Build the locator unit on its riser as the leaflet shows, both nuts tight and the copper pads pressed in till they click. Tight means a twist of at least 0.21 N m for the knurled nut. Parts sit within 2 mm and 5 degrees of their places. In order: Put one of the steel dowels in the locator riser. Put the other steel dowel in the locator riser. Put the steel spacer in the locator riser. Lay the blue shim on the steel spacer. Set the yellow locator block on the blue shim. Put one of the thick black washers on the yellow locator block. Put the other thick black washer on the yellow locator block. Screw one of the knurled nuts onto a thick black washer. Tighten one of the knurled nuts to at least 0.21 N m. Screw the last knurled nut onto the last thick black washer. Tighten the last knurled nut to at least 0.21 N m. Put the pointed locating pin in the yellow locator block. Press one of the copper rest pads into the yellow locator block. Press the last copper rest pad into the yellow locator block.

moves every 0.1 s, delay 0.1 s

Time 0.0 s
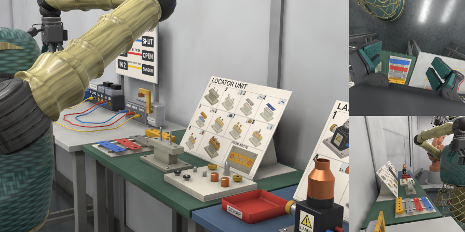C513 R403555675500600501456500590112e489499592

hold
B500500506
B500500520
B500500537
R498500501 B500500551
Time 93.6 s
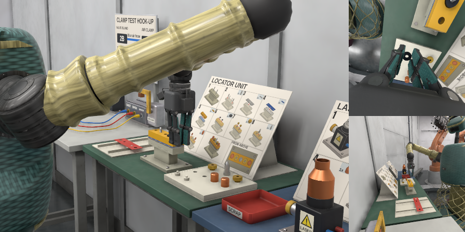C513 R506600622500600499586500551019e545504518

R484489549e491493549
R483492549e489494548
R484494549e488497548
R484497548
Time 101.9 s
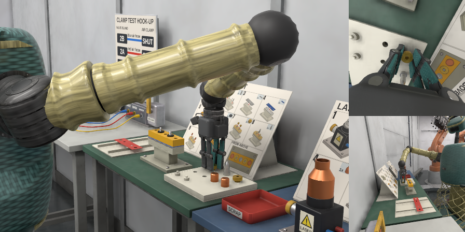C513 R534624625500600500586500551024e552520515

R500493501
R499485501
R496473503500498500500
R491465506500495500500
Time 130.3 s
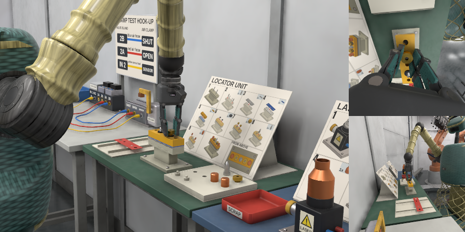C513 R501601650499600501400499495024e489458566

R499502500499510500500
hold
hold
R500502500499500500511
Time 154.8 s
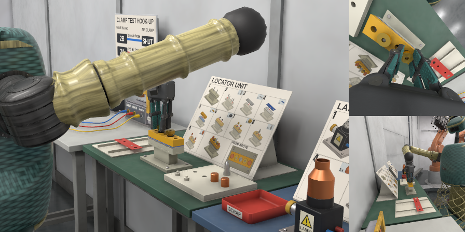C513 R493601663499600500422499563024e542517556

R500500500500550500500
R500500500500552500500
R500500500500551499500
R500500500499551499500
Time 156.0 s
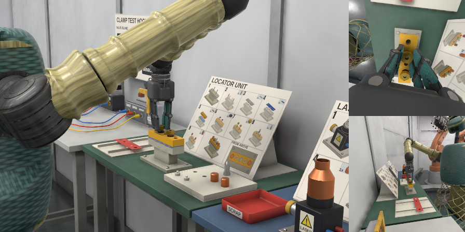C513 R493601663500600501599500514024e530494559

R500501500499551499500
R500501500499551499500
R500501500499552500500
R500501500499552500500
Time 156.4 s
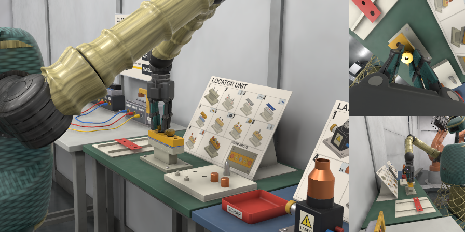C513 R493601663500600500580500440024e522484562

R500501500499551499500e472474510
R500501500499551499500
R500501500499551499500
R500501500499551499500
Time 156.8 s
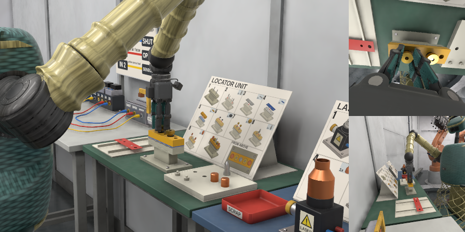C513 R493601663500600500514500401024e510474566

R500501500499552499500
R500501500499551499500e462479515
R500502500498551499500
R500502500498551500500
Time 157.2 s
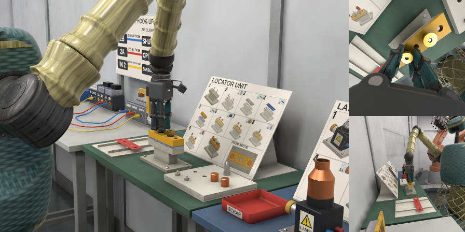C513 R493601663499600501440500420024e495465572

R500502500499552500500
R500502500499549499500
R500502500499531499500
R500502500499511500500
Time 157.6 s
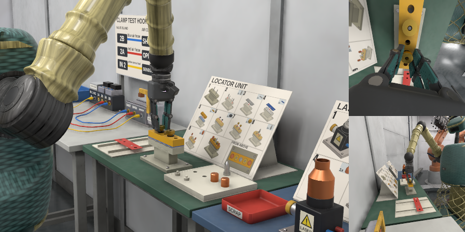C513 R493601663500600501402500481024e482460577

hold
hold
R500502500499499500511
hold
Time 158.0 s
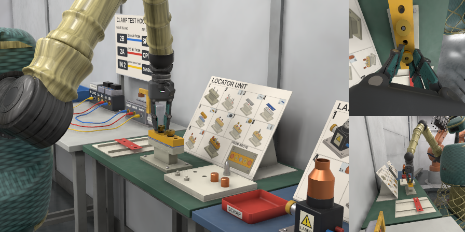C513 R493601663500600500401500486024e481460577

hold
hold
R499499500500490500500
R499499500501469500500e519505492
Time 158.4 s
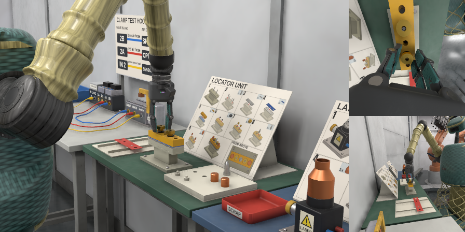C513 R493601663500600499401499483035e483460577

R500500500501454500500
R500500499500449500500
R500499500500448500500
R500499500500448500500
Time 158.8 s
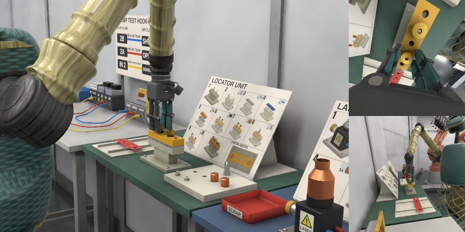C513 R493601663500600499434500424035e497466571

R500500500500448501500
R499500500500448501500
R500500500501448500500e529521490
R500500500501449500500
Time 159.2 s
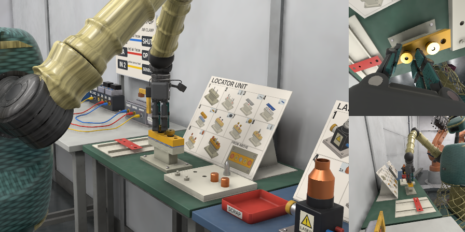C513 R493601663500600500509499400035e512476565

R499500500500449500500
R500501500500448500500
R500500500500448501500
R499500500500448501500
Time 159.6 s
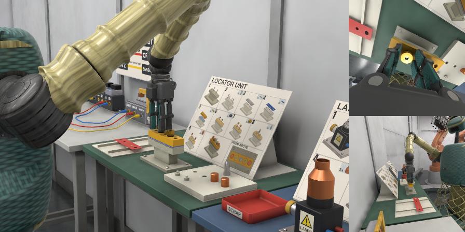C513 R494601663501600500577500436035e524486561

R499500500500448500500e517521495
R500500500500448500500
R499500500500449500500
R500500500500449500500
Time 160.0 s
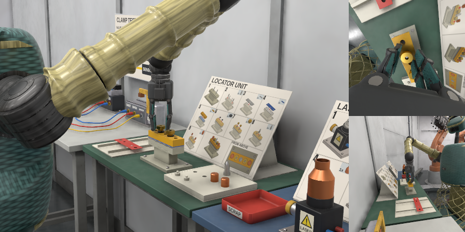C513 R493601663501600500599499510035e531496559

R500500500500448501500
R500500501500448501500
R500500501500448500500
R499500500500448500500
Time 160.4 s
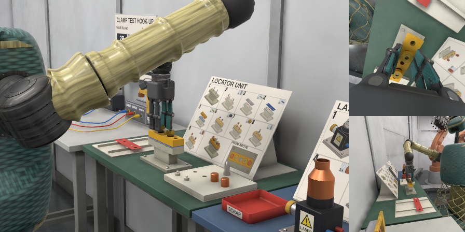C513 R494601663500600500562500578035e537505558

R499500500500448500500
R500500500501448500500
R500501500500448501500
R500500500500449500500
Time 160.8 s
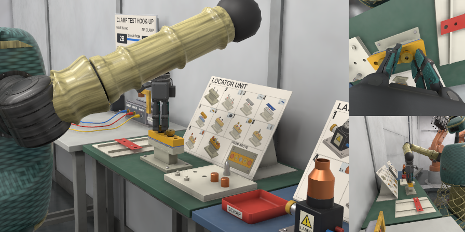C513 R493601663500600501487499599035e541513557

R500500500500449500500
R499500500500448500500
R500500500500458500500
R500500500500479500500
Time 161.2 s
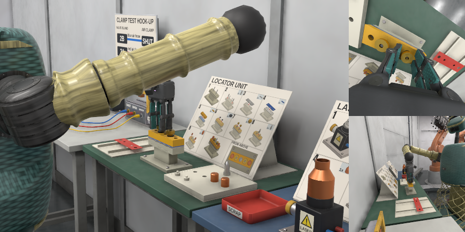C513 R493601663500600500422500562035e543519556

R499500500
hold
hold
R500500500500500500479
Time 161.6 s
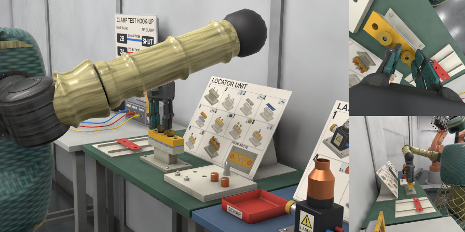C513 R493601663500600500415500553035e543519556

hold
hold
hold
hold
hold
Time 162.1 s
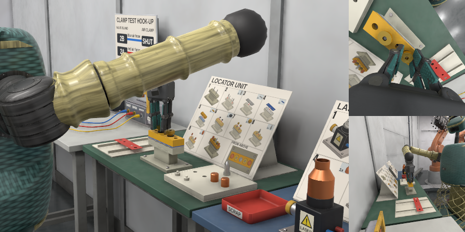C513 R493601663500600500415500553025e543519556

R500500500500510500500
R500500500500530500500
R500500500500545500500
R500500500500550500500
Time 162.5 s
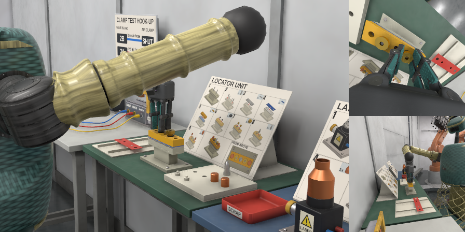C513 R493601663500600500443499582024e542516556

R500500500499550500500
R500500500499550500500
R500500500500551500500
R500500500499552500500
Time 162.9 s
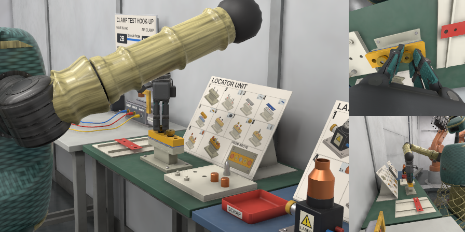C513 R493601663500600501517499599024e539509557

R500500500499552500500
R500501500499553500500
R500501500499553500500
R500501500499553500500
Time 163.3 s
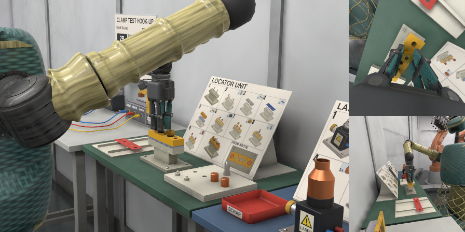C513 R493601663500600501583500556024e535501558

R500501500499553500500
R500501500499553500500
R500501500499553500500
R500501500499553500500
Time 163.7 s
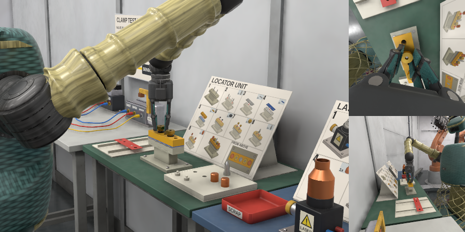C513 R493601663500600501598500478024e528491560

R500501500499553500500
R500501500499553500500
R500501500499553500500
R500501500499553500500
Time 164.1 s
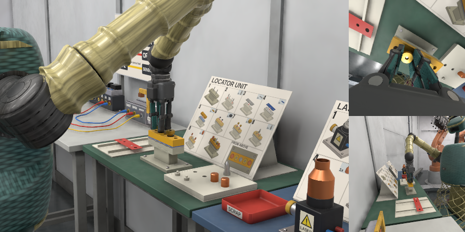C513 R493601663500600500552500414024e519481563

R500502500499553500500
R500502500499553500500e468476512
R500502500499552500500
R500502500499552499500
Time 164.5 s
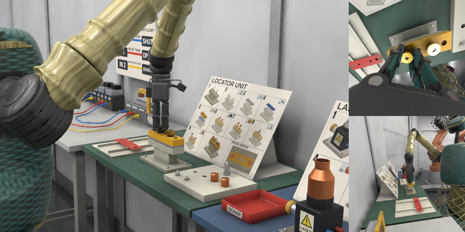C513 R493601663499600501474500404024e506471567

R500502500498553499500
R500502500498553499500
R500502500498553499500
R500502499499553500500
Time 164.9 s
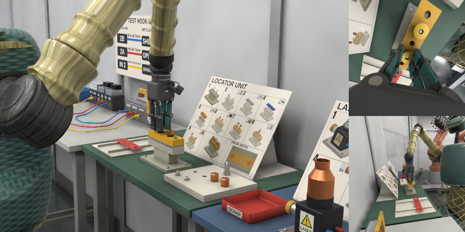C513 R493601663500600501412500453024e490463573

R500502499499548500500
R500502500499528500500
R500502500499509500500
hold
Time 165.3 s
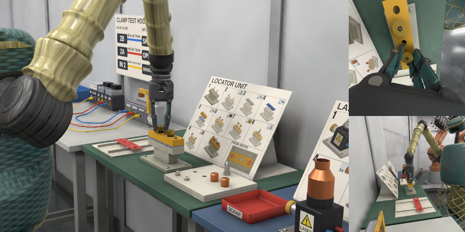C513 R493601663499600501400499497024e481459577

hold
R500502499499499500511
hold
hold
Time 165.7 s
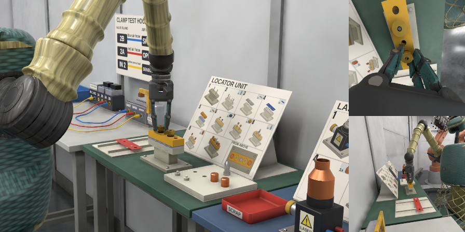C513 R494601663499600500400499497035e481460577

hold
R499499501500494500500
R499500501500475500500e514504496
R500500500500456500500
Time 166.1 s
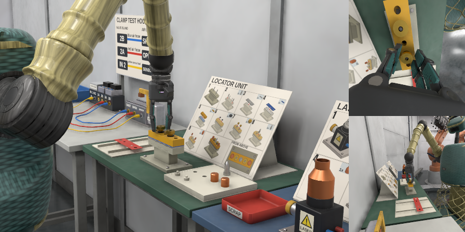C513 R493601663500600500402500480035e484461577

R500500500500449500500
R500500500500448500500
R500500500500447500500
R500500500500447500500
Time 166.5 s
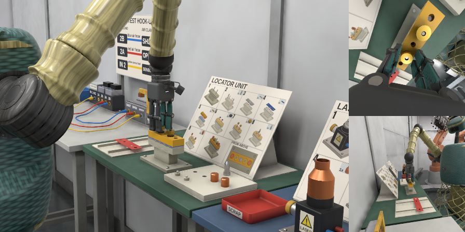C513 R493601663500600499446500416035e500468570

R500500500500448501500
R499500500501448501500
R499500500501448501500e528522489
R499500500500447500500
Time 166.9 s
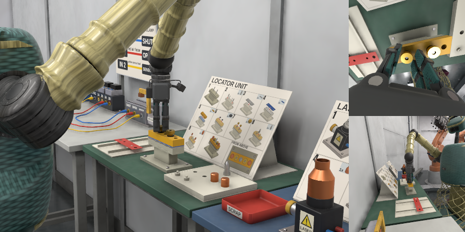C513 R493601663500600500523500403035e515478565

R500500500500447500500
R500500500500447500500
R500500500500447500500
R500500500500448501500
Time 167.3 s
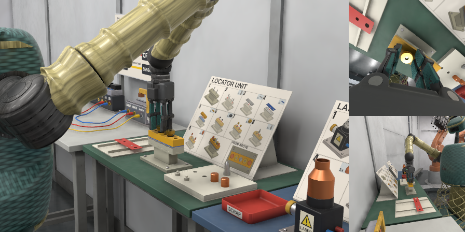C513 R493601663501600500587499450035e525488561

R500500500500448501500
R500500500500447500500
R500500500501447500500
R499500500500447500500
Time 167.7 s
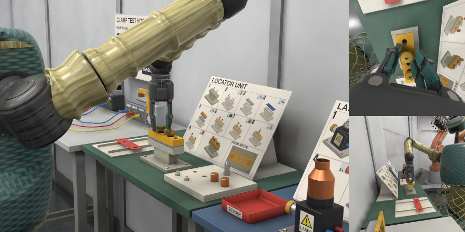C513 R493601663500600500596499528035e533499558

R499500500500448500500e510517498
R499500501500448501500
R500500500500447500500
R500500500500447500500
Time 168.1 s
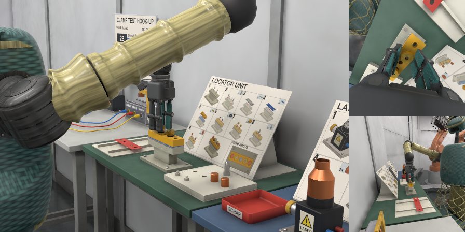C513 R493601663500600500546500589035e538507557

R500500500500448500500
R499501500500450500500
R499500500500450500500
R500500500500450500500
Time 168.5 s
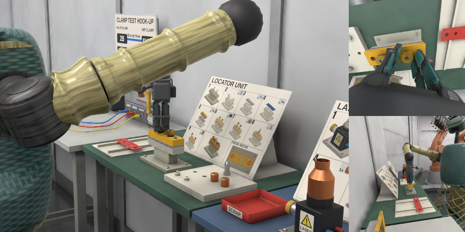C513 R493601663500600500470500596035e541514557

R500500500500450501500
R500500500500451500500
R500500501500467500500
R499500500500487500500
